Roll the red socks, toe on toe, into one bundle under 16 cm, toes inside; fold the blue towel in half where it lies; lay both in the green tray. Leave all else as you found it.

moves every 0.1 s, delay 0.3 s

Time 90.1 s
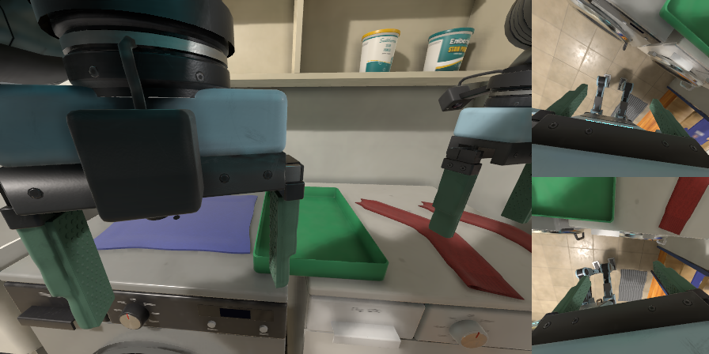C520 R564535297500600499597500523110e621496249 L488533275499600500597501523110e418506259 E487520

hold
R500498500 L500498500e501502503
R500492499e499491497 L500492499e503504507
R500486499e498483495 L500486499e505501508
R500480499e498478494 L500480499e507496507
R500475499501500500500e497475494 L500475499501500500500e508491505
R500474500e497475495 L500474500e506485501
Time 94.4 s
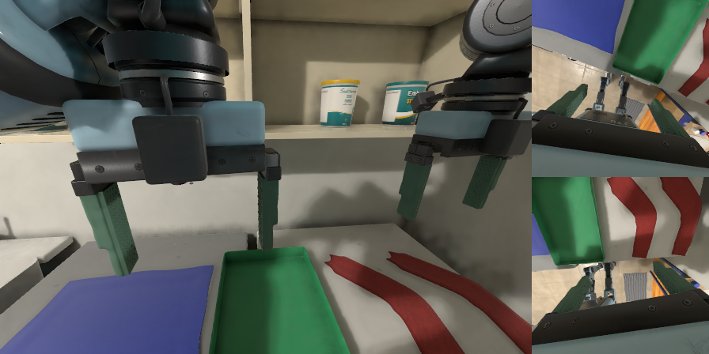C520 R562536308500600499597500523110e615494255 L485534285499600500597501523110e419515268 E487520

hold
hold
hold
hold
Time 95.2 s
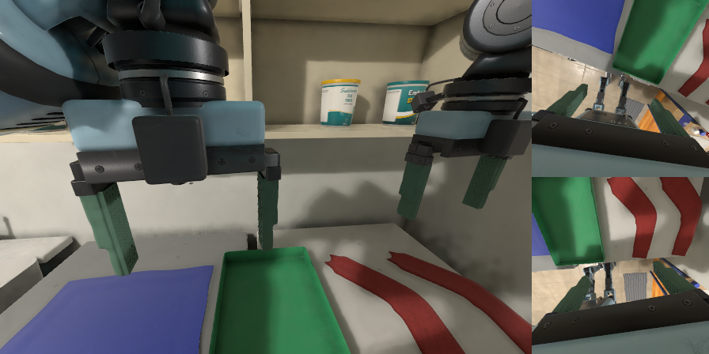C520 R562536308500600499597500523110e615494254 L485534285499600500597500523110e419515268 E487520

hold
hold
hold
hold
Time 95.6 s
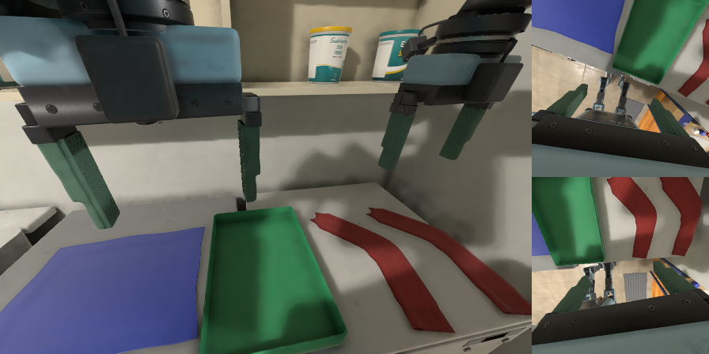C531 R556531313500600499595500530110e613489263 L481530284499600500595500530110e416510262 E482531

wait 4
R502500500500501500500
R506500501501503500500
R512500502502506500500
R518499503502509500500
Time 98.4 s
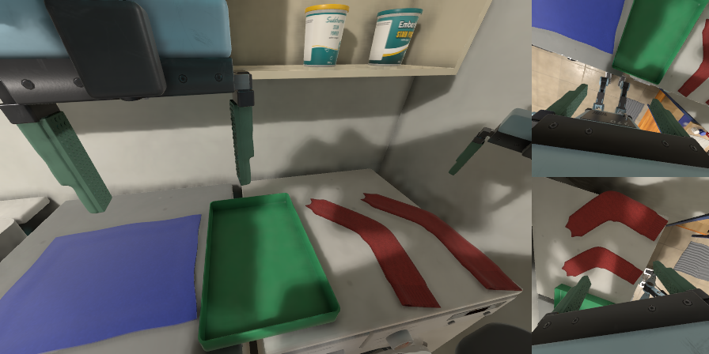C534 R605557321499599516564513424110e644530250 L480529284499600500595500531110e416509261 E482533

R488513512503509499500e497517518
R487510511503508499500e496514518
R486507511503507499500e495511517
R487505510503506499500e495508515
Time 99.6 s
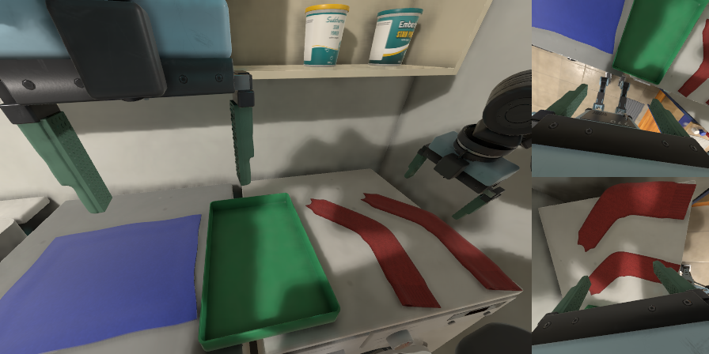C534 R593569333507596527536523410110e640547269 L480529284499600500595501531110e416509261 E482533

hold
hold
R507505496498494499466
R516512491495487498460
R528521484492478496460
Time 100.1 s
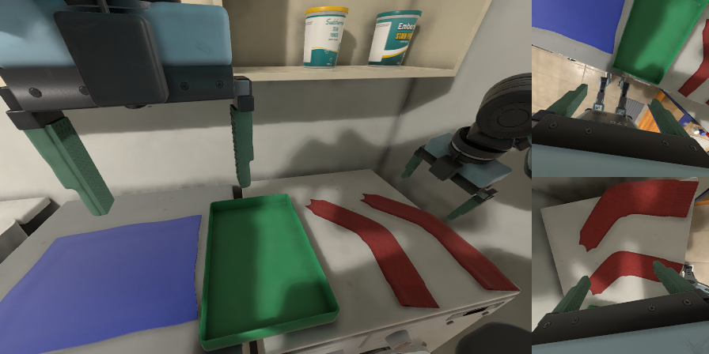C534 R592570334507596528535523409110e640548270 L480530284499600500595501531110e415510261 E482533

R538528480490471495460
R544533477489466495464
R546534476489464496500
R545533476490465497500e503485468
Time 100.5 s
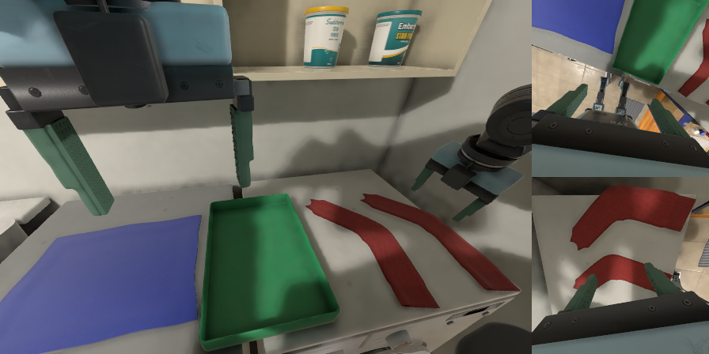C534 R598576330506597522552516416076e643544261 L480530284499600500595500531110e415510261 E482533

R543531477492466499500e502491472
R539529479493468500500
R536527481494471500500
R527521486496478500500
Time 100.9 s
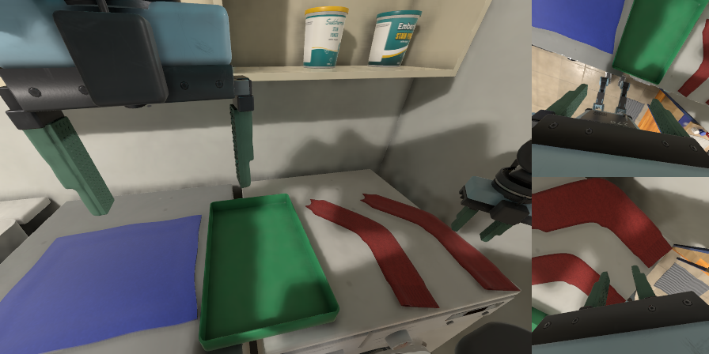C534 R618590320504600509587501451040e646534244 L480530284500600500595500531110e415510261 E482533

R518513491497485501500
R509506495499492500500
hold
hold
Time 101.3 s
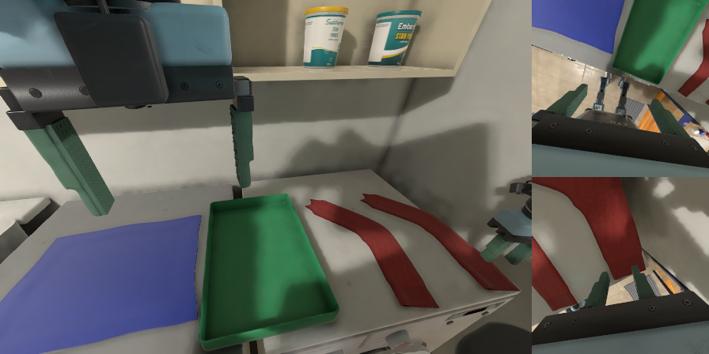C534 R632601312500600501600500490040e646532237 L480530284499600500595500531110e415510261 E482533

hold
hold
R500502500
R499510501
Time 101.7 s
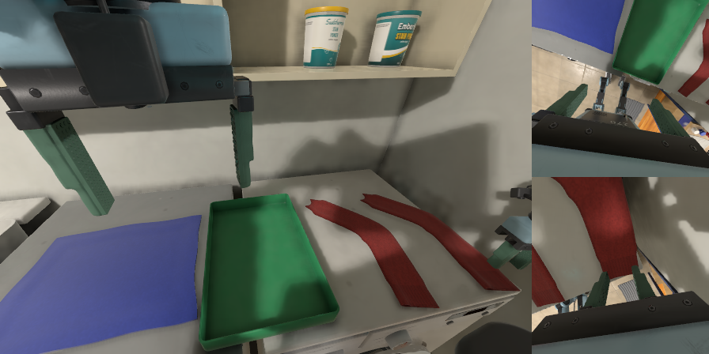C534 R635603311500600500600500497040e646532236 L480530284499600500595500531110e415510261 E482533

R498519502499499500500
R499521503
R500518502500499500500
R499513501
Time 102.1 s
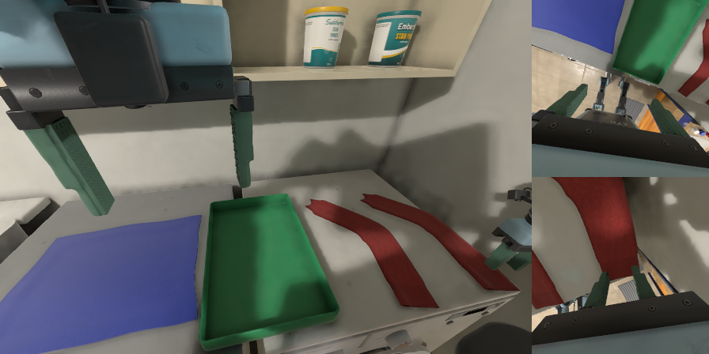C534 R634606311500600500600500497040e646532237 L480530284499600500595500531110e415510262 E482533

R499508501
R500505500
R500504500
R500504500
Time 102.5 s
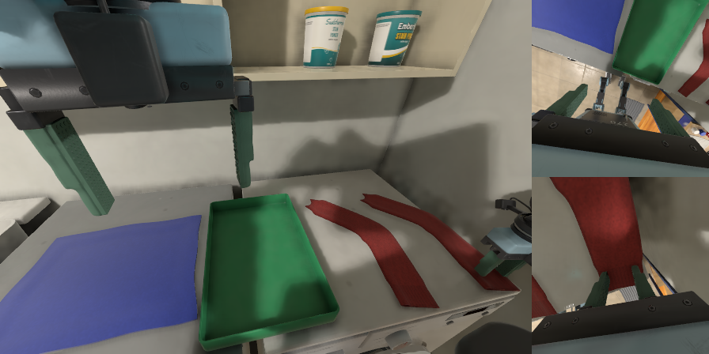C534 R634612312500600500600500499040e646533239 L480530284499600500595500531110e415510261 E482533

R500504500
R500503500
R500503500
R500503500
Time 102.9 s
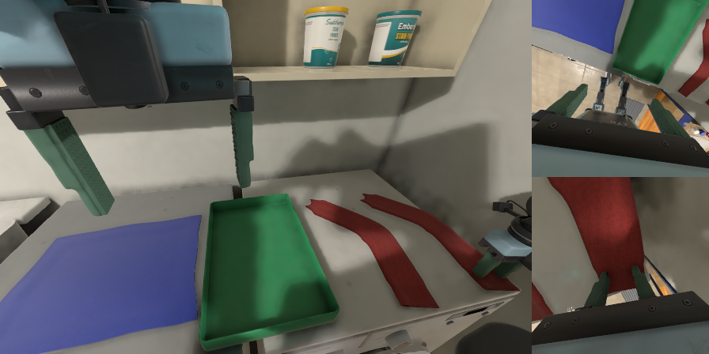C534 R634614312500600500600500499040e646534240 L480530284499600500595500531110e415510261 E482533

R500504500
hold
R500503500
hold
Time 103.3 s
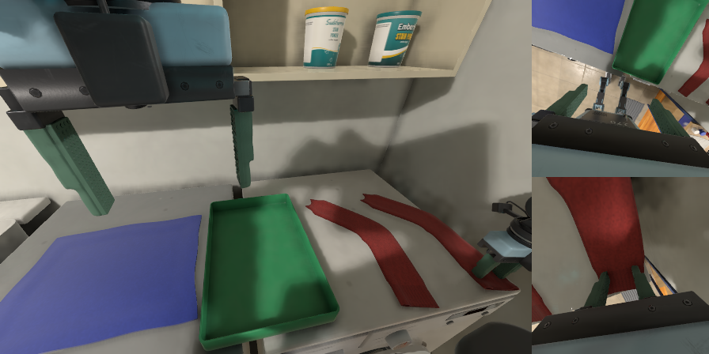C534 R634615312500600500600500499040e646534240 L480530284499600500595500531110e416510262 E482533

hold
hold
R500504500500499500490
R501503500500499500490
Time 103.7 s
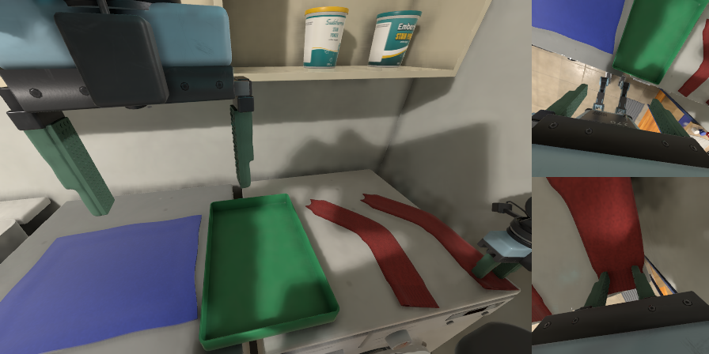C534 R634615312500600500600500499040e646534240 L480530284499600500595500531110e416510262 E482533

R501503499499500500490
R502504500
R502504500500500500493
hold
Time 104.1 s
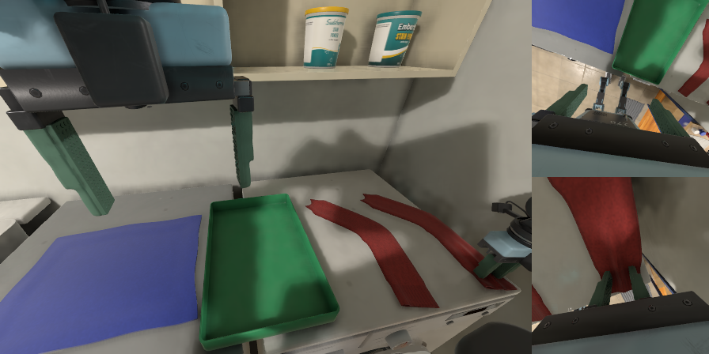C534 R634615312500600500600500499024e646534240 L480530284499600500595500531110e416510262 E482533

R502503499500500500492
R502503499499500500493
R502503500499500500495
R502504500
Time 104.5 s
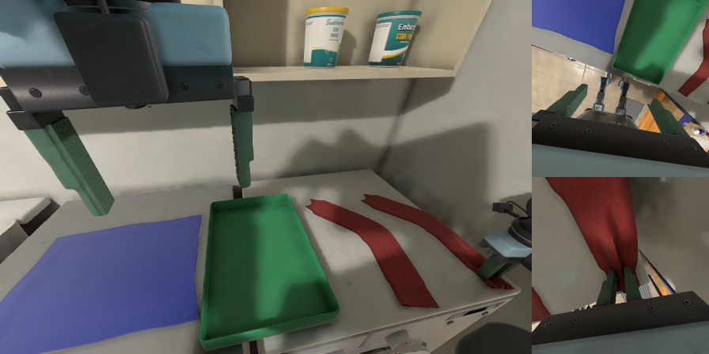C534 R635615312500600500600500499009e646534240 L480530284499600500595500531110e416510262 E482533

hold
hold
hold
hold
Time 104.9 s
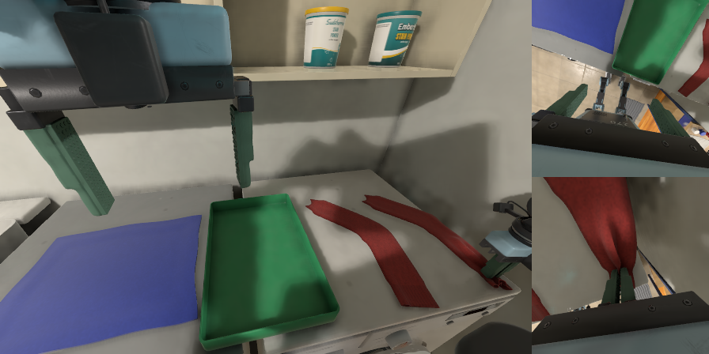C534 R635615312500600499600500499004e646534241 L480530284499600500595500531110e416510262 E482533

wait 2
R502498501
R501491503
R500480507501501500500
R497470510502502500500
R492464513503503499500
R486463515504504498500
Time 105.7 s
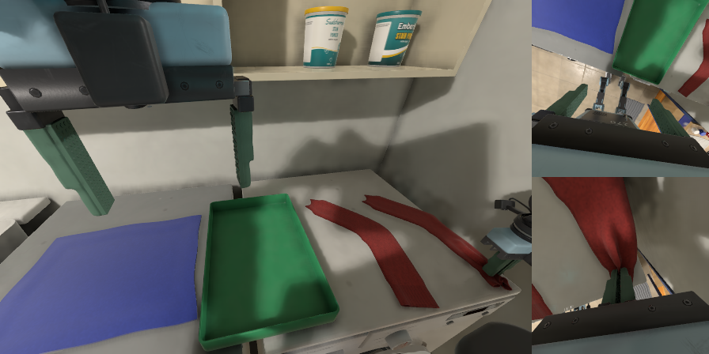C534 R635613313500600499600500499004e646533240 L480530284499600500595501531110e415510261 E482533

R479463516505506497500
R473464516506507497500e500507511
R466470512506508498500
R461477506505509499500
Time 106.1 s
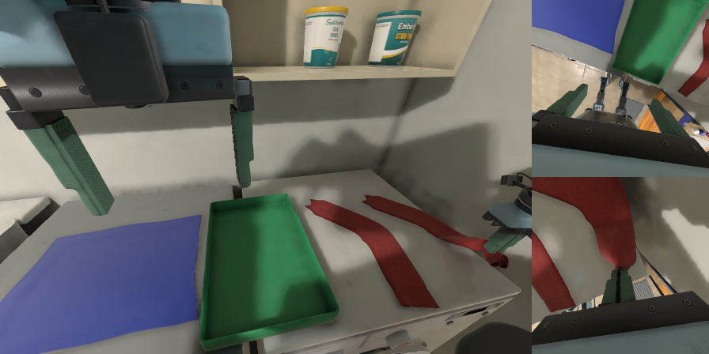C534 R632599318502600504600498495004e646533241 L480530284499600500595501531110e415510261 E482533

R456485499504509501500
R451490496504509502500
R450493493503509503500
R452496492502509503500
